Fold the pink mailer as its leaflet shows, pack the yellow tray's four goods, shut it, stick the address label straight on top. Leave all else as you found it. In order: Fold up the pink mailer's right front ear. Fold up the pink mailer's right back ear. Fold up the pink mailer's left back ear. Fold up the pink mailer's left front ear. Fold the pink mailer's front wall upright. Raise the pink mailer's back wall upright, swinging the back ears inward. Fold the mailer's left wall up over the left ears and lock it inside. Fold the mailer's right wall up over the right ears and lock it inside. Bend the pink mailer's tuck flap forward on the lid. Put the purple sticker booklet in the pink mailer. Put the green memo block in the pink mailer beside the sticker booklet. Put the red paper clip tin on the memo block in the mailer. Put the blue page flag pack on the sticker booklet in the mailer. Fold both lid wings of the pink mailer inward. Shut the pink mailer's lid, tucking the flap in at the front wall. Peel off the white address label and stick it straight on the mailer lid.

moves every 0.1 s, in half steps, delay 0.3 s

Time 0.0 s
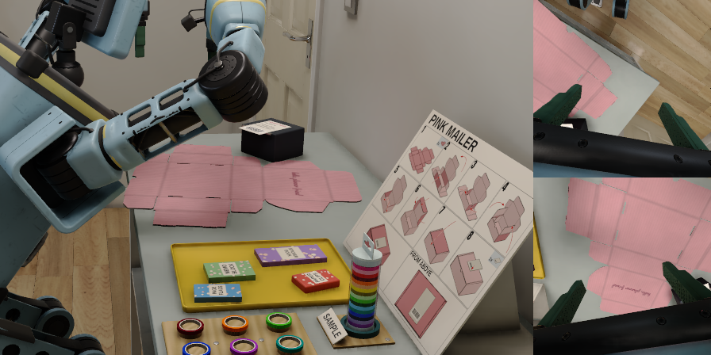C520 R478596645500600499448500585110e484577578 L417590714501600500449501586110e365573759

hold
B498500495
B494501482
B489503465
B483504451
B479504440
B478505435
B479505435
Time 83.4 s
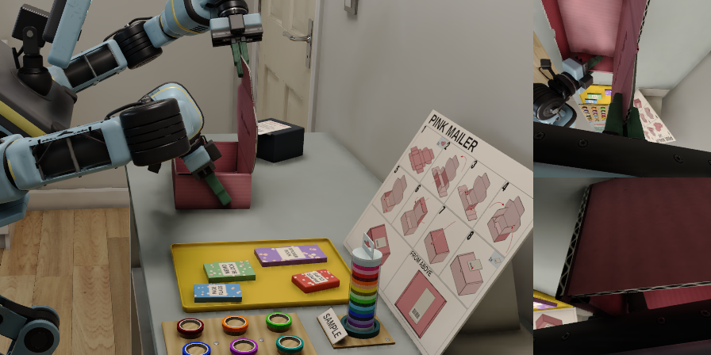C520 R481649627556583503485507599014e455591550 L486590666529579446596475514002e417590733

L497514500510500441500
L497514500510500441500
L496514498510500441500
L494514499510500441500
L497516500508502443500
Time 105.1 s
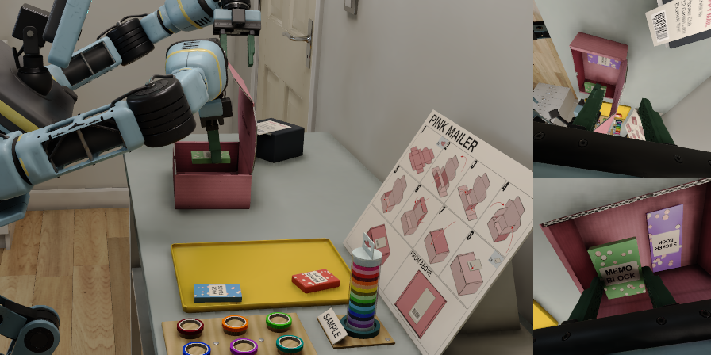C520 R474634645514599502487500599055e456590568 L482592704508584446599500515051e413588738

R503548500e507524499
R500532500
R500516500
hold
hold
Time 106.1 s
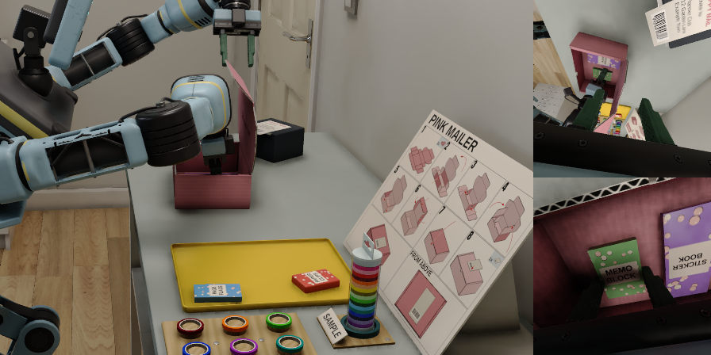C520 R476651645514599502487500599057e458597568 L482592704508584446599500515051e413588738

R500496500
R497474500
R496448498
R493422495
R492410483500498500500
R494418457500496500500e486458463
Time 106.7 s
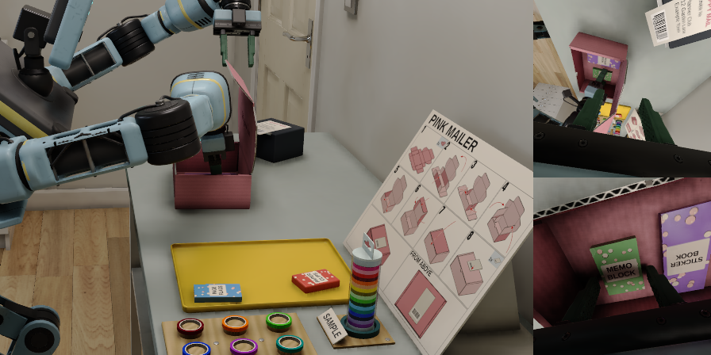C520 R475646645514599502487500599066e457595568 L482592704508584446599500515051e413588738

R497440428500494500500
R501468408500492500500
R504488398500492500500
R504496395498490501500e482508400
R504496398498490501500
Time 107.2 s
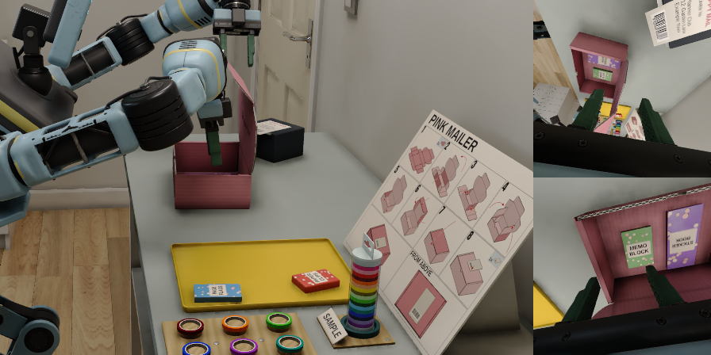C520 R474628631514599503482499598066e454587554 L482592704508584446599500515051e413588738

R507496398500492500500
R514498398500492500500
R526500401498490501500
R540502405498490501500e469518435
R555506414498492501500
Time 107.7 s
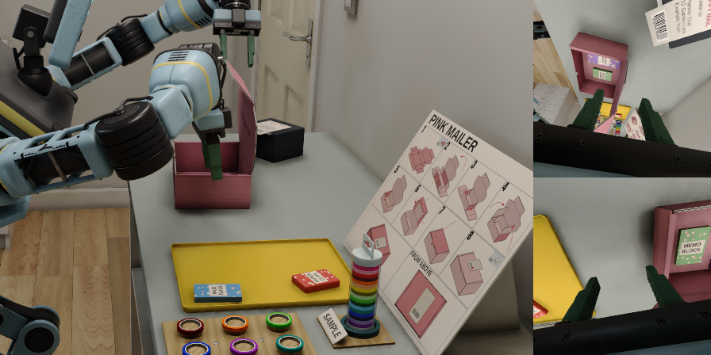C520 R476627602515599505474499597066e448592528 L482592704508584446599500515051e413588738

R565506421500492500500
R569510426500492500500
R572510426500492500500
R573508428500492500500
R573508428499492498500e500506497
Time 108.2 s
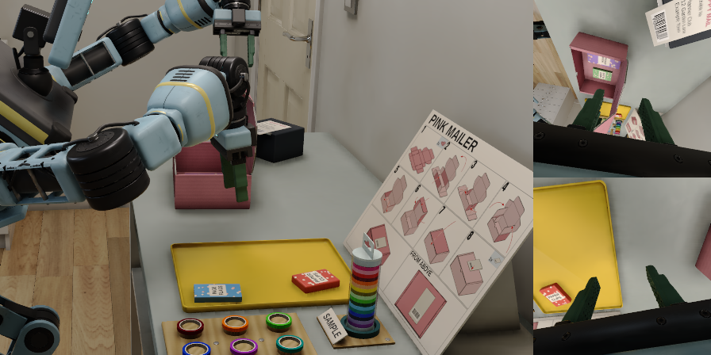C520 R491628579514599506466499594066e442598516 L482592704508584446599500515051e413588738

R573508428499492498500e500502500
R573508428499492498500e505502506
R573508430500492500500
R571508432500492500500
R561508442499494498500
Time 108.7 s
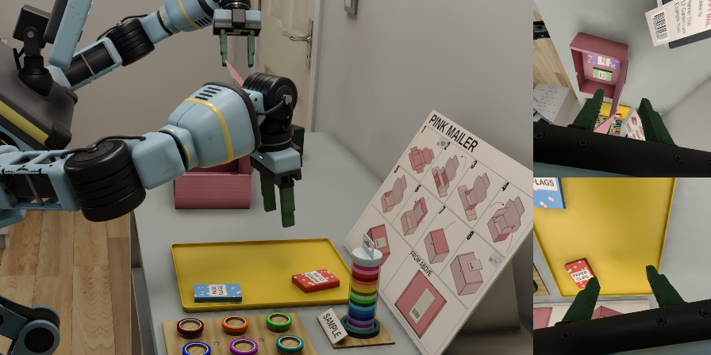C520 R511630559514599507459499591066e442600515 L482592704508584446599500515051e413588738

R546504459499496498500
R526502477
hold
hold
hold
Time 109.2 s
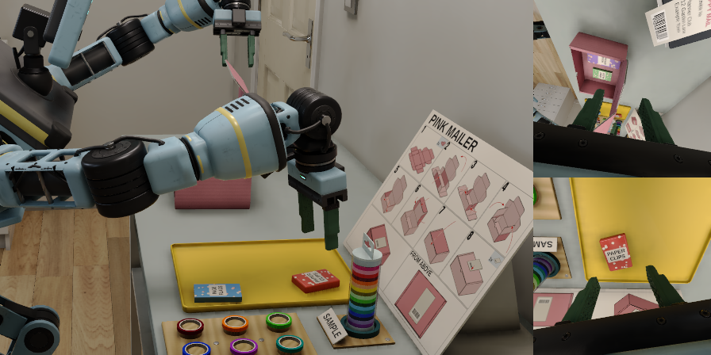C520 R525632545513599507454499589066e446601520 L482592704508584446599500515051e413588738

R501524502500500497493
R504550502
R504566499
R503568500502500499500e495526484
R501560502e495520487
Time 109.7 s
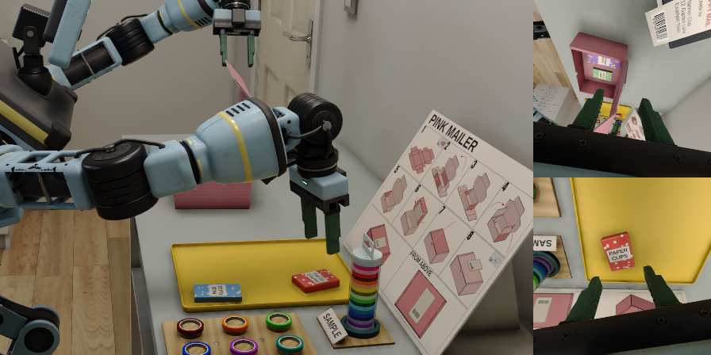C520 R525637545515599507454500589059e446603519 L482592704508584446599500515051e413588738

R500544500
R500522500
R500506500
hold
hold
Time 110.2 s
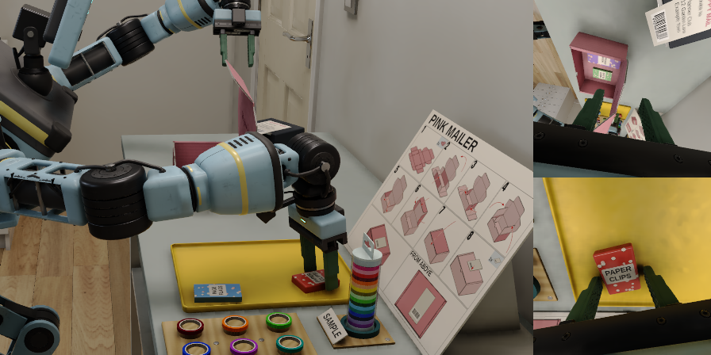C520 R526651545515598508455500589059e445609517 L482592703508584446599500515051e413588738

R500500500500498500497
hold
R500500500500500500497
hold
R500500500500500500497
hold
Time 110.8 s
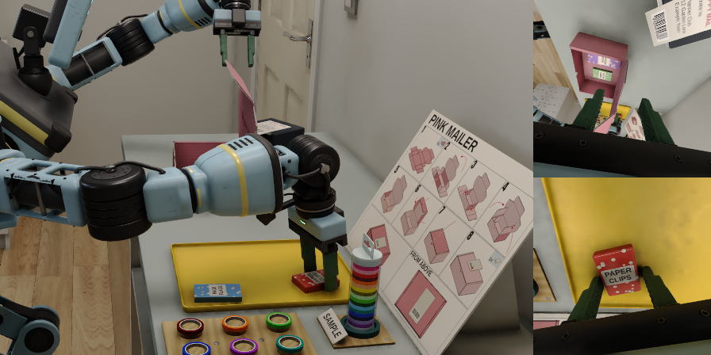C520 R526651545516598508454500589053e445609516 L482592704508584446599500515051e413588738

R500500500500500500497
hold
R500500500500500500497
hold
R500488500
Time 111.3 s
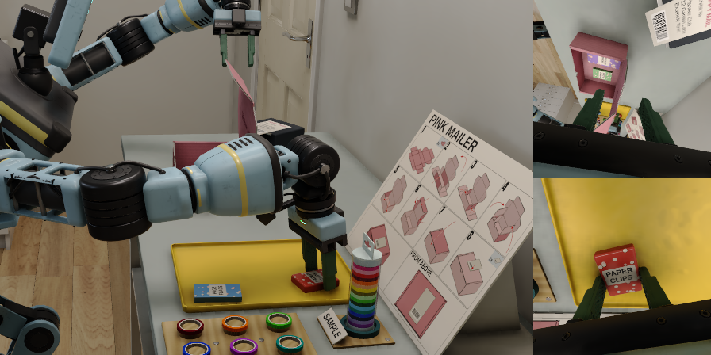C520 R526651545516598508454500589047e445609516 L482592704508584446599500515051e413588738

R500464500
R495436507500502500500
R487414515
R471416528500506500500
R453434544500508500500e485466491
R440458560500510500500
R431478567500512500500
